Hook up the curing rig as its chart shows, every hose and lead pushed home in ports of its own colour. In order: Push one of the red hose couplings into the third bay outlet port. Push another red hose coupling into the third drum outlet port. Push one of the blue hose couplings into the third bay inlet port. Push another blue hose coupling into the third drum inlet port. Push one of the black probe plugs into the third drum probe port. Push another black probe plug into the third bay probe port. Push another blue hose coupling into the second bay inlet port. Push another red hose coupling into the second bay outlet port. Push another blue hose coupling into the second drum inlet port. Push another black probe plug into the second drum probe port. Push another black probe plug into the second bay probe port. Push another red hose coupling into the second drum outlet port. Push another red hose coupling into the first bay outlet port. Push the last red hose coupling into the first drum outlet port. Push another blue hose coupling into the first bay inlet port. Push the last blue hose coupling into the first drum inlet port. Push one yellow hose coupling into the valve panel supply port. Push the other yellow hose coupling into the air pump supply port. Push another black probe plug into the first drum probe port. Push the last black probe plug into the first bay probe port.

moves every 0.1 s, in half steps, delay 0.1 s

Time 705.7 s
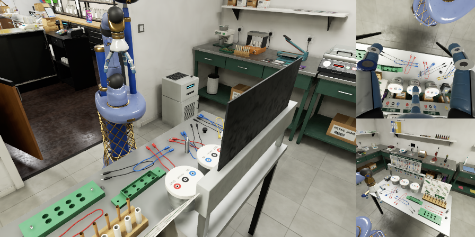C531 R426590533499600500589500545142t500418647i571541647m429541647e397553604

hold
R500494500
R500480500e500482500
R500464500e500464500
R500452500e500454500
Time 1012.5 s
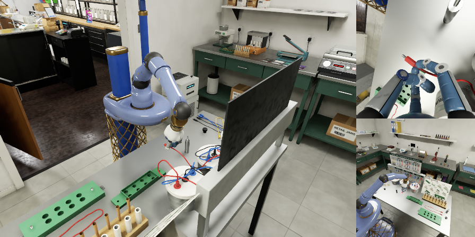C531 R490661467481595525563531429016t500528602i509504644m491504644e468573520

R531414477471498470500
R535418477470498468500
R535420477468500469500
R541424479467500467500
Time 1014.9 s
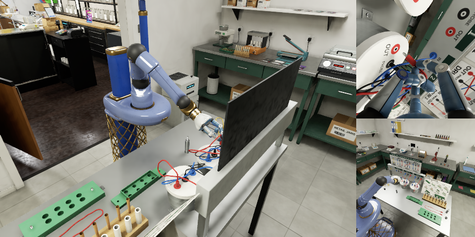C531 R548651462567545440530411467016t500528602i509505644m491504644e450567520

hold
R500500500
hold
hold
hold
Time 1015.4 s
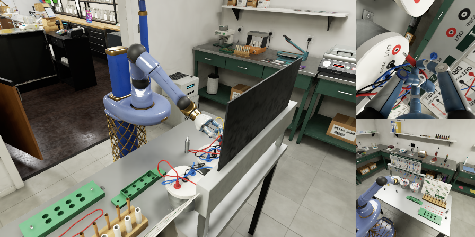C531 R548651462567545440530411466016t500528602i509505644m491504644e450567520

R499504503494500505500
R501510506488500511500
R502514508487500514500
R501514506489500513500
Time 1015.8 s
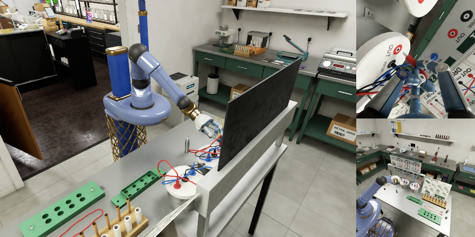C531 R548653463565545438534411471016t500528602i509505644m491504644e454567521

R501512502491500509500
R502510499
R500508496
R501508497
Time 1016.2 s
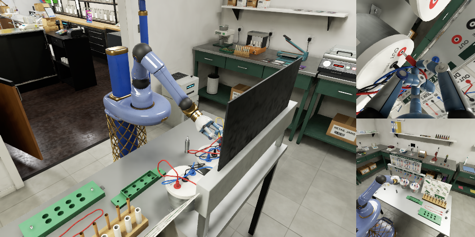C531 R548655463562545436539411476016t500528602i509505644m491504644e457567521

R501508497
R501508497
R500506500
R501506502
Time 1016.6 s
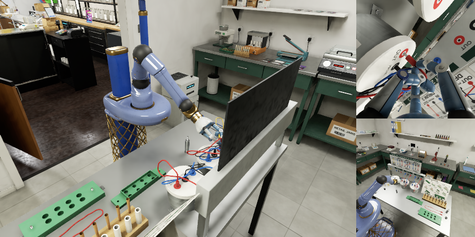C531 R548657462562545436539411476016t500528602i509505644m491504644e457569520

R501506502
R500504500
hold
hold
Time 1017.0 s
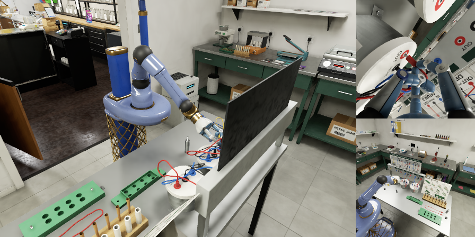C531 R548658462562545436539411476017t500528602i509506644m491505644e457569520

R500500500510502506500
R501500502521504514500
R501500502525504518500
R502500504525504518500
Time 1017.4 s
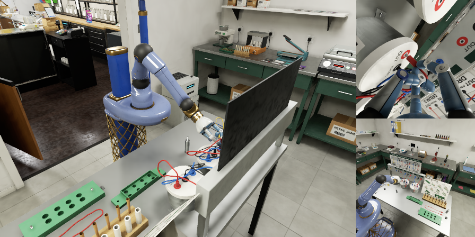C531 R548658462559551438542415470017t500528602i509507644m491505644e459566523

R501500502525504518500
R501502502525504518500
R504504503524504517500
R505504502523504515500
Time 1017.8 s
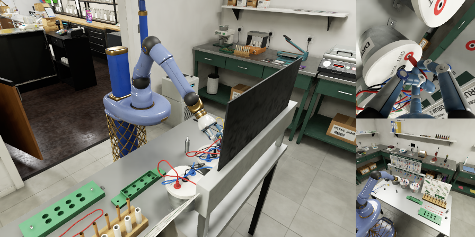C531 R548658463549570449552429452018t500528602i508507644m491506645e474559538

R504504500524504517500
R502508499523504519500
R500512500516504514500
R497520504506502508500i490496494
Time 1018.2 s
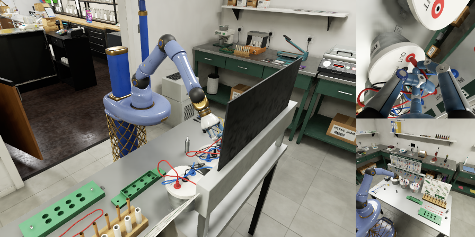C531 R548658463540582460557443441018t500528602i508507644m490508645e489563548

R496524505i489496493
R497526506t500500498
R497522506i490494494m510493495
R497516506
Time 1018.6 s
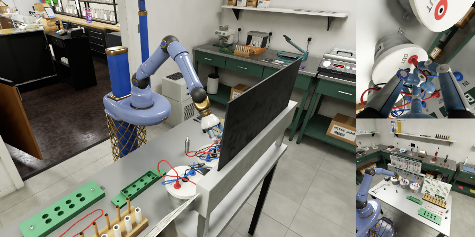C531 R547660464539583460557444440021t500528601i508509644m490510645e490563548

R499508503m510490494
R504500498
R504494495
R503490496
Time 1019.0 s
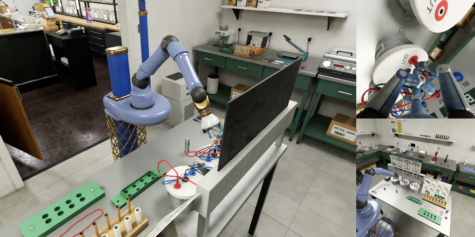C531 R548659464539583460558445440018t500528600i506506643m489508646e490563549

Rt500500502i490498494m511495494
R500494500i489498493m512497494
Ri488497493m511499495
Rt500500498i488497492m512499494
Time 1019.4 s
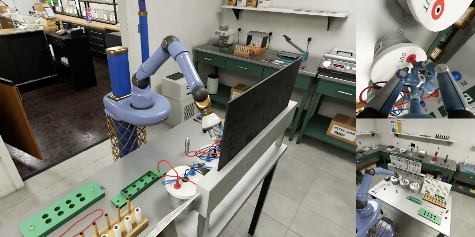C531 R548658463538584461558445440015t500528602i505504642m489503645e490563549

Ri499501499m503500497
Ri507504499m493504499
hold
R498500501i508504499m493504499
Rt500500501i507503504m497503502
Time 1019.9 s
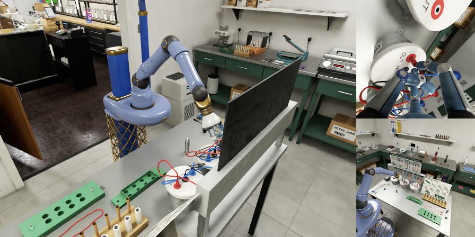C531 R548658463538584461558445440022t500528600i510507641m484506643e490563549

Ri504501504m500502503
Rt500500502i500500503m502501503
Ri500500503
Ri500500502
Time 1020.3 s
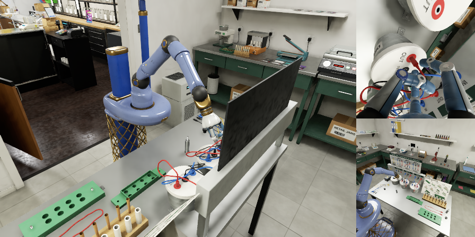C531 R548658463538584461558445440027t500528602i515509645m483509646e490563549

hold
Rm501500500
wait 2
R488484508
R474466516499498503500
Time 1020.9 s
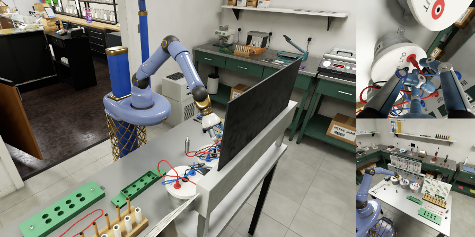C531 R547657464538584461558445440026t500528602i515509647m485508646e490562550

R454450524494486514500
R437448526489472531500
R429456523484462544500
R429464519484456551500
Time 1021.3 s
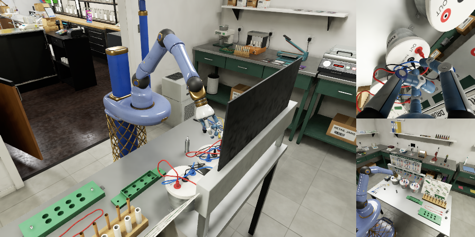C531 R537648468532586461573451452026t500528602i515509647m485509646e485556556

R433472514487450554500
R435478513490448555500
R437482512493448556500
R438484510494446557500
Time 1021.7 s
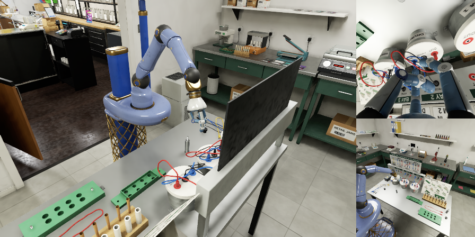C531 R521642472511591461598485490026t500528602i515509647m485508646e480551563

R439486509498446557500
R438486507503446557500e502498508
R434486507506446555500e501500506
R432488508511448555500e496498502
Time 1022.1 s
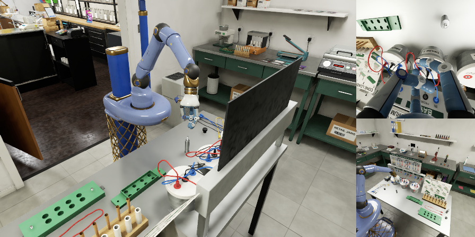C531 R508639474490592462593522529026t500528602i515509647m485508646e479550564

R425490507514450553500e490496498
R421492505514452549500
R420494505513462538500
R425496503510474528500
